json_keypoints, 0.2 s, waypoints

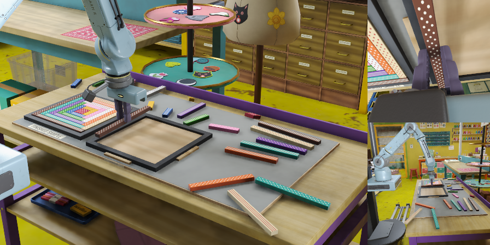R 516 -65 774, 4 0 -100, 0 -100 0, 15. Base. Camera -442 -1006 1352, 72 55 -41, 61 -80 -1
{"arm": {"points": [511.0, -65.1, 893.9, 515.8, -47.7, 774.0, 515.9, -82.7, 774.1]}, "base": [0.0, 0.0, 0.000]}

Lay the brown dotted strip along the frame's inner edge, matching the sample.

{"arm": {"points": [510.6, -65.4, 886.3, 515.4, -55.7, 766.4, 515.5, -75.7, 766.5]}}
